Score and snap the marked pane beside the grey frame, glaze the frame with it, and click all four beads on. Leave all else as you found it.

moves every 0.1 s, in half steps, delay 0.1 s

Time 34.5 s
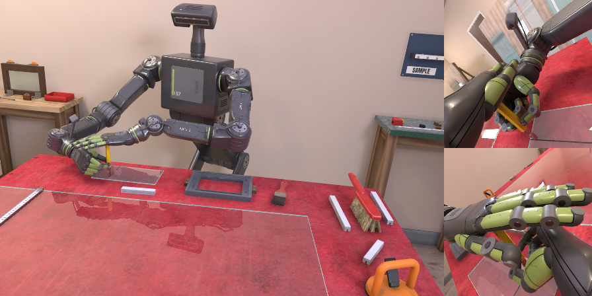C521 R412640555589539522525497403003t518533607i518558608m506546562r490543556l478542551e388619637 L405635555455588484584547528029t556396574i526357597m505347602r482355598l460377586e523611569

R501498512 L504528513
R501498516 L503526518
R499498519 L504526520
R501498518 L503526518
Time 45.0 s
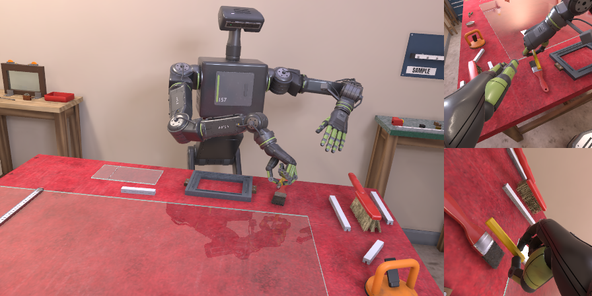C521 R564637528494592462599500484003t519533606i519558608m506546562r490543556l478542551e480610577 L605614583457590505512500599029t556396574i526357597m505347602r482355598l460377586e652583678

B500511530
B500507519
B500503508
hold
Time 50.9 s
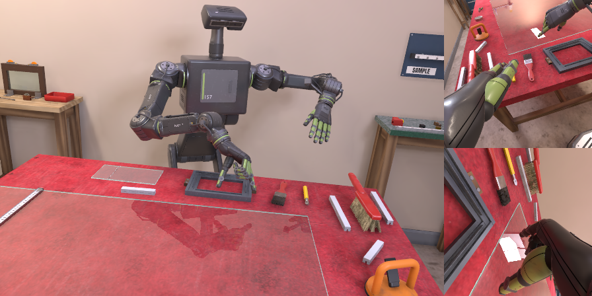C521 R514634518495582442600501492065t515493624i515601625m506543574r490540566l479539559e431611585 L584614601457590502504500600029t556396574i526357597m505347602r482355598l460377586e623582698

B463446500
B461444501
B460442500
B460442500
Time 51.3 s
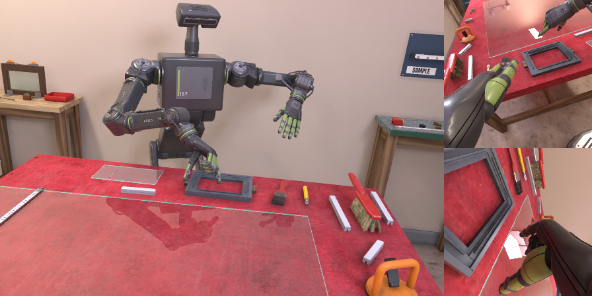C521 R486634527495582442600501492065t515493624i515601625m506543574r490540566l479539559e403611594 L556614610457590502504500600029t556396574i526357597m505347602r482355598l460377586e595582707

B460442500
B461444501
B463446501
B465449500
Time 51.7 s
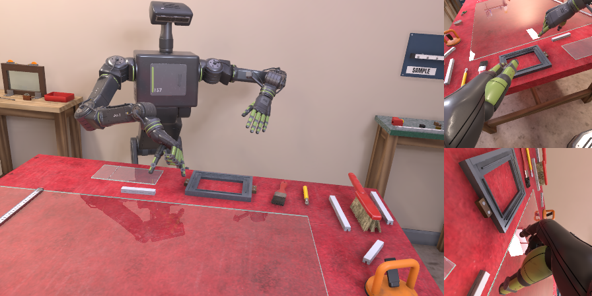C521 R457634536495582442600500492065t515493624i515601625m506543574r490540566l479539559e375611602 L528614619457590502504500600029t556396574i526357597m505347602r482355598l460377586e566583716

B467452500
B470457500
B474462501
B478467501
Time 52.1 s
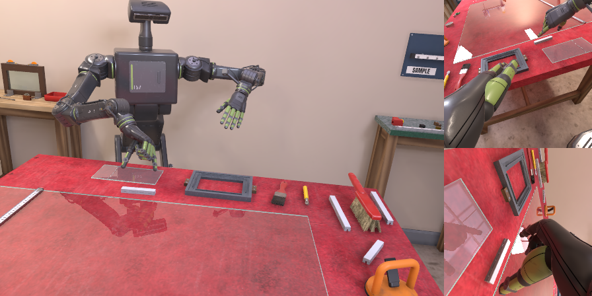C521 R435634543495582442600500492065t515493624i515601625m506543574r490540566l479539559e353611609 L505614626457590502504500600029t556396574i526357597m505347602r482355598l460377586e544583723

B482473500
B486480500
B491487500
B496494500
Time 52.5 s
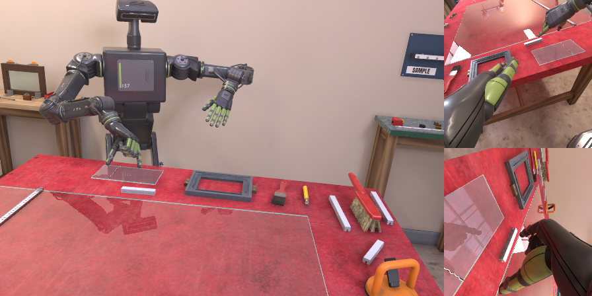C521 R424634546495582442600500492065t515493624i515601625m506543574r490540566l479539559e342611613 L494614630457590502504500600029t556396574i526357597m505347602r482355598l460377586e533583726

hold
hold
hold
hold
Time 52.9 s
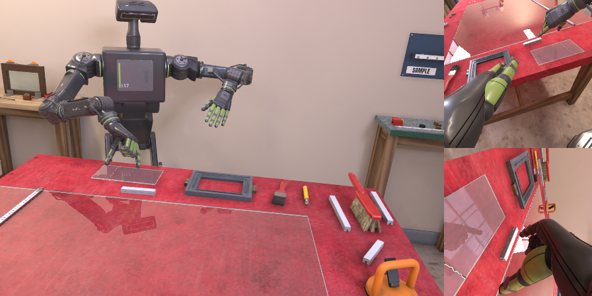C521 R424634546495582442600501492065t515493624i515601625m506543574r490540566l479539559e342611613 L495614629457590502504500600029t556396574i526357597m505347602r482355598l460377586e533583726

hold
hold
hold
hold
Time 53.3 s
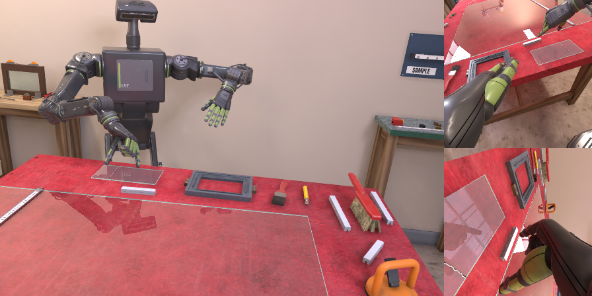C521 R424634546495582442600500492065t515493624i515601625m506543574r490540566l479539559e341611613 L494614630457590502504500600029t556396574i526357597m505347602r482355598l460377586e533582726

hold
R495516502500502500500
R490536501
R488552500501504498500
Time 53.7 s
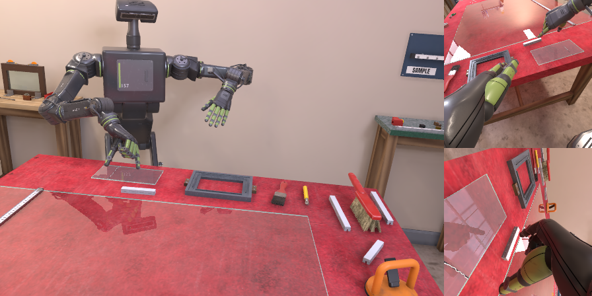C521 R424637547494582443600501491065t515493624i515601625m506543574r490540566l479539559e341612613 L495614630457590502504500600029t556396574i526357597m505347602r482355598l460377586e533582726

R489554499
R495544502
R497530501
R497518501
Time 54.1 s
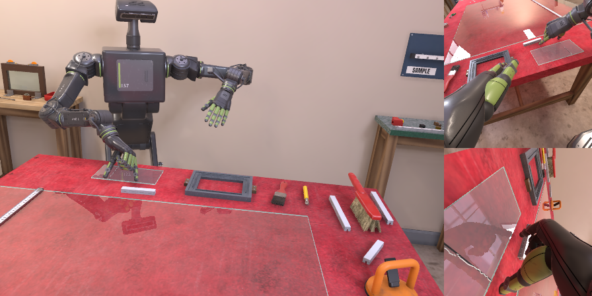C521 R422648546494582443599500490065t515493624i515601625m506543574r490540566l479539559e340617616 L494614629457590502504500600029t556396574i526357597m505347602r482355598l460377586e533583726

R497512501
R497506501500502500500
R499500502
hold
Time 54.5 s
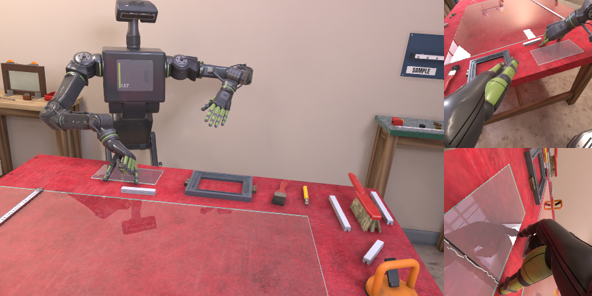C521 R422650546493582443599500489065t514493624i515601625m506543574r490540566l479539559e341618617 L494614630457590502504500600029t556396574i526357597m505347602r482355598l460377586e533583726

Rt501500500
hold
R498500508
R499500515
R499500527
R500500537
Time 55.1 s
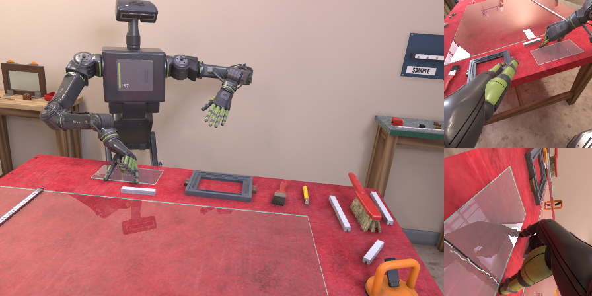C521 R422650548493582443599500489065t514492624i515601625m506543574r490540566l479539559e340618617 L494614629457590502504500600029t556396574i526357597m505347602r482355598l460377586e533583726

R500500541t502500500
R502500542
R502500542t503500500
R502500542
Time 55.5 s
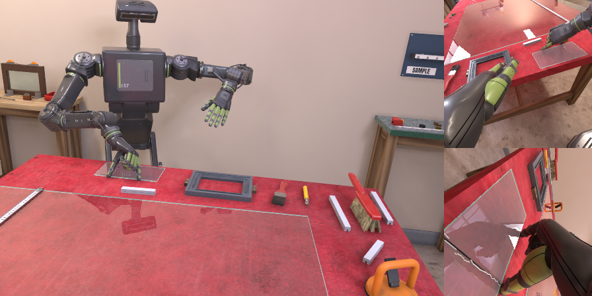C521 R423650557493582443599500489065t514492624i514601625m506543574r490540566l479539559e337622620 L494614630457590502504500600029t556396574i526357597m505347602r482355598l460377586e533583726

R500500541501500498500
R500500541i501499500
R500498541
R501496539t504501500
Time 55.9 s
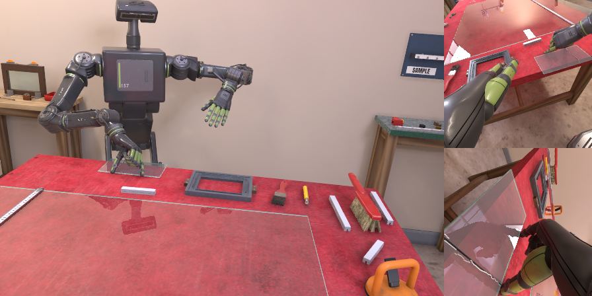C521 R424650565494582443599500489065t514492624i515600625m506543574r490540566l479539559e336624622 L494614630457590502504500600029t556396574i526357597m505347602r482355598l460377586e533583726

R501486523t504501501
R499470506
R497446501t501500500i500501500
R498430504t498500500
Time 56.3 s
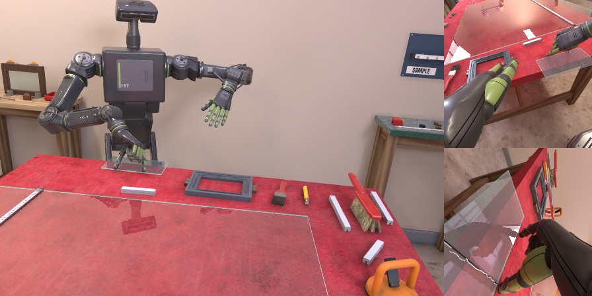C521 R425646569494582443599500489064t518493625i515600625m506543574r490540566l479539559e336623621 L495614630457590502504500600029t556396574i526357597m505347602r482355598l460377586e533583726

R499432506
R500444509
R497468505t499500500
R497488501
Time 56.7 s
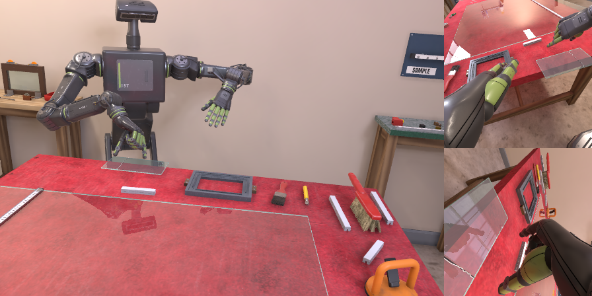C521 R425634571494582443599500489065t516492624i515601625m506543574r490540566l479539559e337619618 L494614630457590502504500600029t556396574i526357597m505347602r482355598l460377586e533583726

hold
hold
hold
Lt510507504i499504505m500502502
Lt522531520i498513513m500512511r501506506l501501501
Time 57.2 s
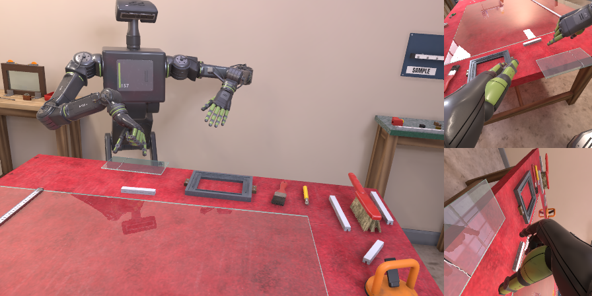C521 R425633571494582443599500489065t515492624i515601625m506543574r490540566l479539559e337619618 L494614630457590502504500600029t556396574i526357597m505347602r482355598l460377586e533583726

Lt515561538i496528522m499526518r502514513l503505506
Lt482585545i496528520m499537519r504523517l507509510
Lt444586531m500529512r504526516l509515513
Lt445559512m500517505r502517509l507511509
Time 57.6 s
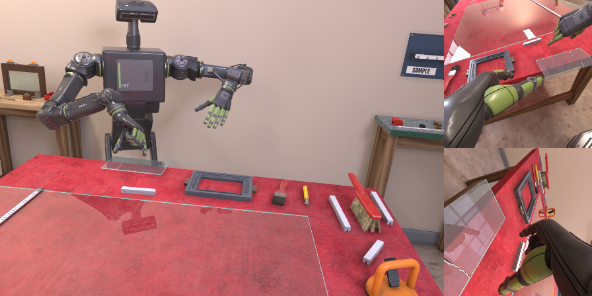C521 R425633571494582443599500489065t515492624i515601625m506543574r490540566l479539559e337619618 L494614630457590502504500600071t564468619i522384620m504379622r486374613l465384593e533583726

Lt469527500i499508503m500510501r501514506
Lt490512497r501509503l502502502
Lt494505498l502502502
Rm500500504r500500501 Lt495503499l502503502
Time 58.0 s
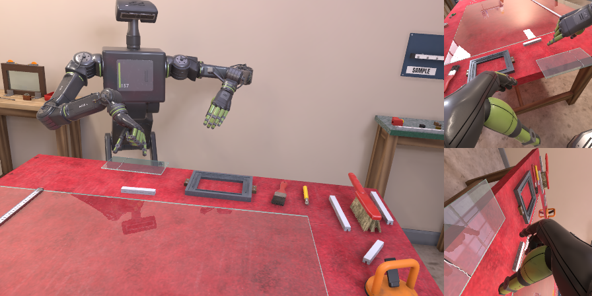C521 R425633571494582443599500489065t515492624i515601625m506543574r490540566l479539559e337619618 L494614630457590502504500600096t520509624i521394624m504393625r487391621l470393600e533583726

Rt500498500i502502500m499502521r500496511l501499504
Rt500497499i505504499m498523542r498511540l501501526
Rt500496499i505504499m498555544r495546554l497524546
Rm499553528r497565540l491557539
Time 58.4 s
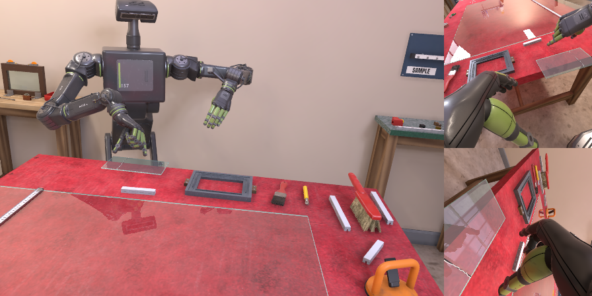C521 R425633571494582443599500489070t515491624i518604625m505546598r490537582l480537568e337619618 L494614630457590502504500600096t515512623i521395624m504393625r488393622l472397603e533583726

Rm500537509r499554514l492562516
Rm500517500r502524500l497538498
Rr501510498l501514495
Rl501505497
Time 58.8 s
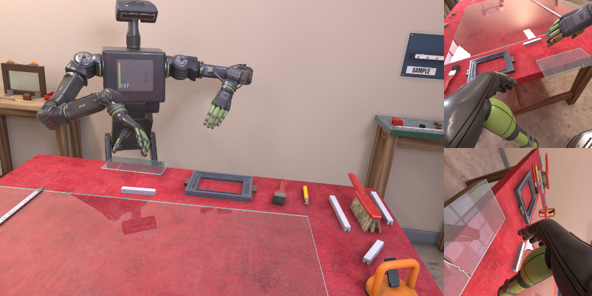C521 R425633571494582443599500489096t515488623i520603625m504604626r487603622l472599605e337619618 L494614630457590502504500600096t515512623i521395624m504393625r488393622l473397603e533583726

Rm500502500
Rr500501500
Rt500506501i500498500m500496500r500496500l499496502 Lt500494501i500504501m500505500r500503500l500503502
R496496507495496504500t500516501i500489500m500488500r500487500l500490505 L489496499498508492500t500483501i500516501m500513500r500512500l500510505
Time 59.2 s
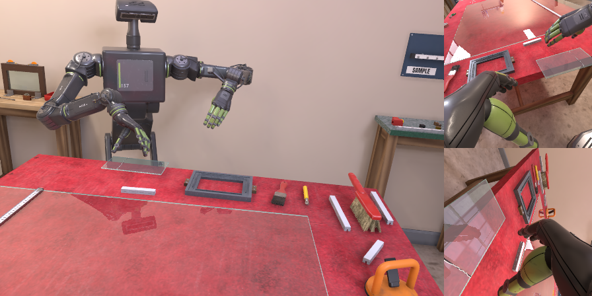C521 R425633571494582443599500489096t515489623i520602626m504606625r487606621l473600604e337619618 L494614630457590502504500600096t515511623i521396624m504395625r488394622l472398603e533583726

R493494512490492510500t500515501m500488500l500489505 L481496494497518480500i500516501m500513500r500512500
R489494519482486515500t500512500i501493499m500488500r500488500l500489503 L469496490494530469500t499487500i500512500m500513500r500511500l500509504
R488496526478482520500t500512500i501492499m500488500r500487500l500489501 L461496488492540461500t499487500i500512500m500513501r500512500l500511502
R486496529477480522500t500514500i500489500m500488500r500487500l500489500 L458498489492544457500t500485500i500512500m500512500r500512500l500512501
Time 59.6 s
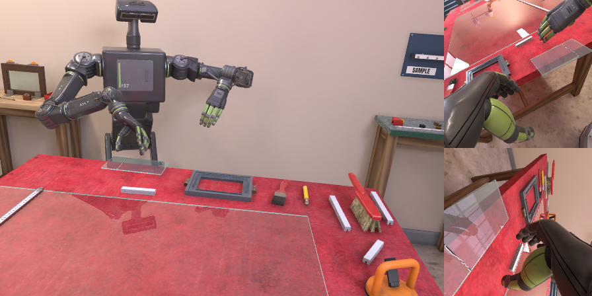C521 R424632573491576435600508496071t515505624i521591625m504591625r488591621l473587610e336618617 L491614628473596504521502598068t515494624i521412625m504410625r488408622l472409608e533585721

R485496528476480523500t500513500i500488500m500488500r500488500l500490499 L458498489492546457500t500486500i500512500m500512500r500512500l500512500
R484496530476482523500t500510500i500488500m500488500r500488500l500489500 L458500489491548459500t500489500i500512500m500512500r500512500l500511500
R485498531476482523500t500509500i500488500m500488500r500488500l500495500 L458500489491548459500t500491500i500512500m500512500r500512500l500512500
R484500530478482524500t500509500i500488500m500488500r500489500l500495500 L459502491490548460500t500493500i500505500m500511500r500512500l500505500
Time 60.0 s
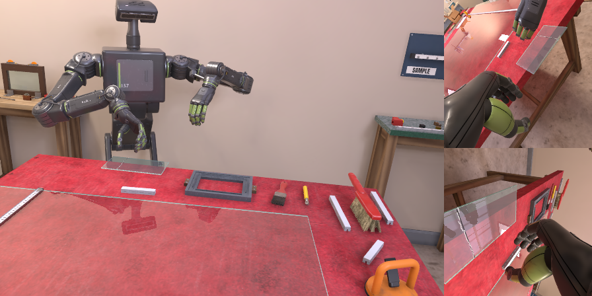C521 R421631580489559420595529509037t515521625i521574625m504574626r488573621l472572609e333615617 L482615625510599499557495582033t515477624i521430625m504428625r488426622l472427609e532591703

R484500530478482524500t500503499i500498499m500499499r500496500l500498500 L459504491490548460500t500498500i500504500m500505500r500505500l500505500
R483500532475482525500t500501500i500497500m500497500r500498500l500498500 L461506492490548460500i500501500m500501500r500504500l500502500
R483500532475484525500t500503500i500497500m500498500r500499500l500498500 L461506492489548462500t501497499i500504499m500500499
R483502532477484526500t501511498i500492499m500495499 L463508493490548465500t500499500i500501500m500501500
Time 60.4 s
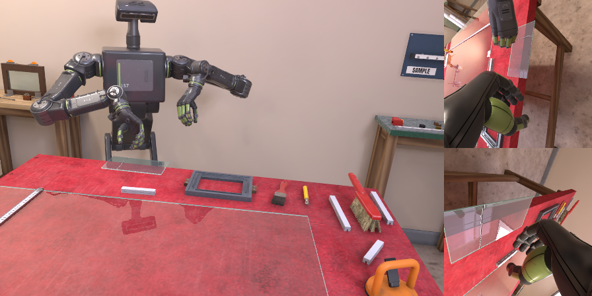C521 R418631586491542410586549514027t515526624i521568625m504568625r488568621l472570609e331614616 L475616622536591482579481558025t515474624i521434625m504433625r488433622l472431609e528592692

R482504533478486527500t500501500i500499500m500499500 L462510495491548463500t500495499i500503500
R482504533478486527500t500499500i500501500m500499500 L463512493489548462500t501489498i500505499m500503500e487498461
R484504534477486529500t499496501 L464514494488550464500t500500501i500499500m500501500
R482506533477488529500 L466514495488550464500t500504501
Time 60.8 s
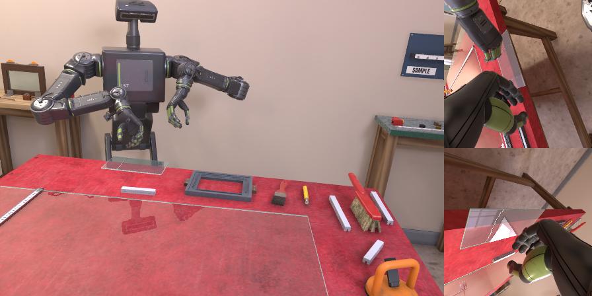C521 R414631593495525403572569514022t515529624i521566625m504566625r488567621l472569609e332613615 L468618620549576458587461530015t516466623i521438625m504435625r488433622l472431609e525592683

R481508535479490530500 L466516495488550464500
R481508535481492531500 L467518493486550463500
R483508536482492533500 L469518494485548465500
R481510535484494534500e536494492 L469520494485548465500
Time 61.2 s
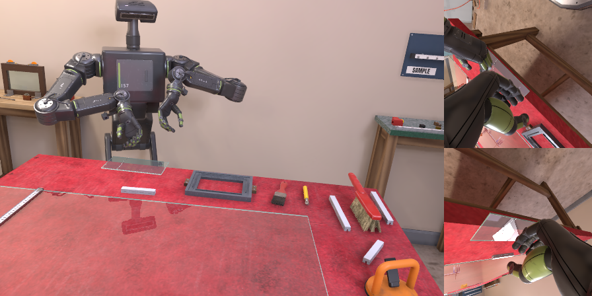C521 R411633600498510401552585507023t515528624i521566625m504566625r488567621l472569609e337613614 L461622617547557432579439504023t515472624i521434625m504435625r488433622l472431609e522594678

R480512537485496535500e540498494 L469522494485548465500
R484510530490498531500 L475520496487540470500
R488510526494500524500e536490492 L481516497490532476500
R494510524497498519500e552438471 L483514498491528479500
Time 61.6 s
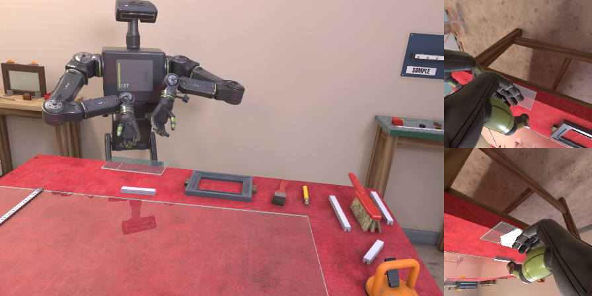C521 R408635606499503400533595502023t515528624i521566625m504566625r488567621l472569609e343613613 L455625616536540416564423491023t515472624i521434625m504435625r488433622l472431609e520595676

R490510522497498521500e580380457 L482514495489528478500
R482512524497502530500e602368467 L479520493486534472500
R477514526499504536500e604396493 L474528493483542468500
R482514524499504531500e582442508 L473530492481546464500
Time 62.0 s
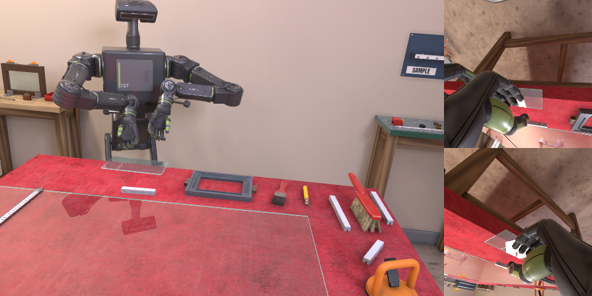C521 R405638612500500400510599500023t515528624i521566625m504566625r488567621l472568609e364588607 L450630613518524404541410485023t515472624i521434625m504435625r488433622l472431609e519598675

R487510520499504522500e554470509 L473532492479546463500
R492506511e523488504 L471534491477546462500
R495500504503502504500e503496499 L472534489477544462500
Re496500498 L476528489481536469500
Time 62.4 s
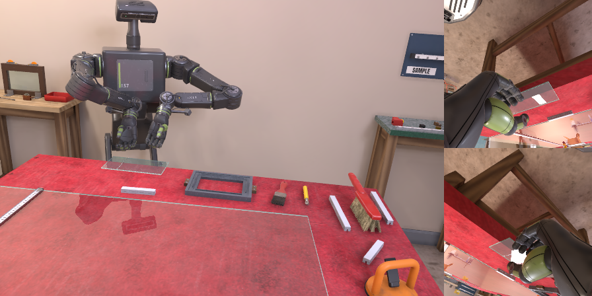C521 R404639615498500400499600500023t515528624i521566625m504566625r488567621l472568609e372584608 L443637611488505401510401494023t515472624i521434625m504435625r488433622l472431609e518601676

L483520493486526479500
L491510500494512490500
L497502501
L499498502500500500500
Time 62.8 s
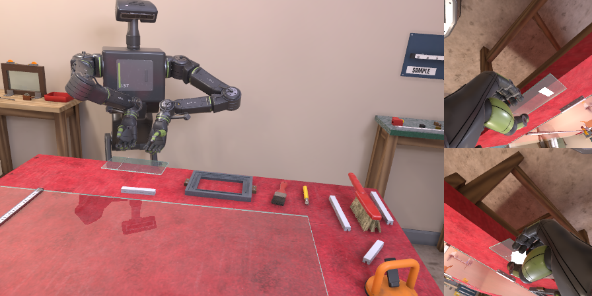C521 R404639615498500400499600500023t515528624i521566625m504566625r488567621l472568609e371584608 L440640610477500403500400500023t515472624i521434625m504435625r488433622l472431609e518602676

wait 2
L497498501
R499500502
hold
R499500502
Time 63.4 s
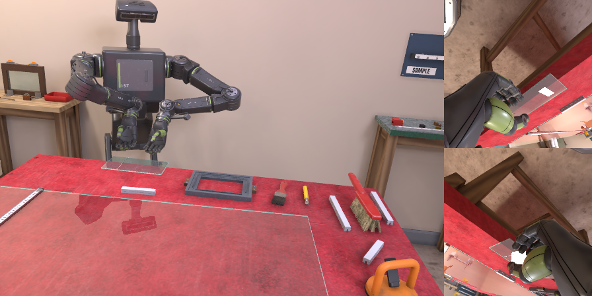C521 R404640615498500400499600500023t515528624i521566625m504566625r488567621l472568609e371584608 L440640610477500403500400500023t515472624i521434625m504435625r488433622l472431609e518602676

hold
hold
R498502499 L498502499
R500518491501498498500 L498518492
R502534480 L498536483
